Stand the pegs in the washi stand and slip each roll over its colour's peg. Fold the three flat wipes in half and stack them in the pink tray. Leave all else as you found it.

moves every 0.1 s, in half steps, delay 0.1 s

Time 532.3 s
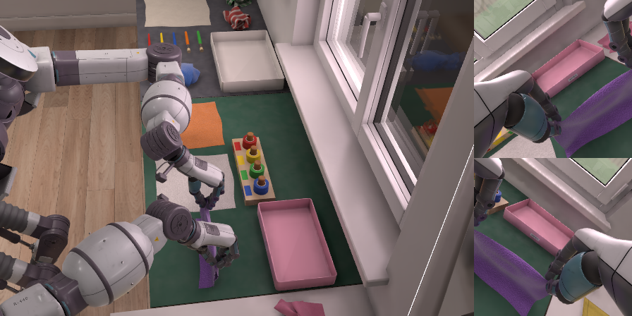C544 R495796459502600500597498526000t522549652i530567655m506565652e387739372 L486796509502600501400502495000t522452654i531434656m505438654e445756622

R520524504 L522522505
R522522503 L520522504
R522520503500500500500 L522522505
R522522505 L522522505
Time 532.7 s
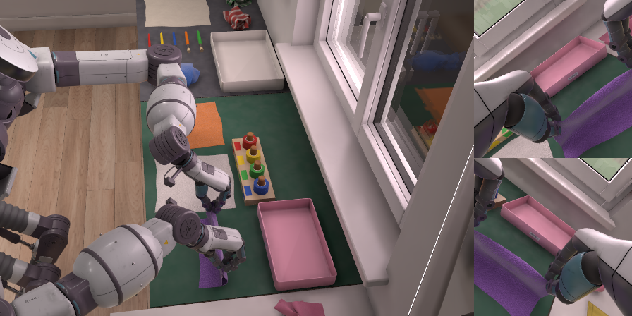C544 R500801460502600500596498526000t522549652i530567655m506565652e391740373 L490801510501600501400501495000t522452654i531434656m505438654e445757623

R522524503 L522522505
R522522503500500500500 L522520505
R522520505 L522520505500500500500
R522522505 L520522504
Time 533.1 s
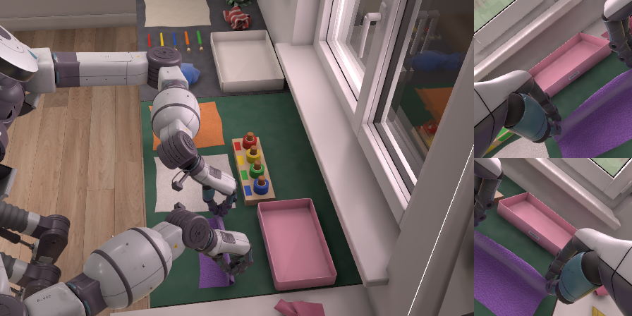C544 R504805461501600500596499526000t522549652i530567655m506565652e395742376 L495805511501600501400501495000t522452654i531434656m505438654e444760623

R522522503500500500500 L522524505e496524499
R522522503 L522522505e496526499
R520520504 L520520504500500500500e496518499
R518520503 L518518503e498510499
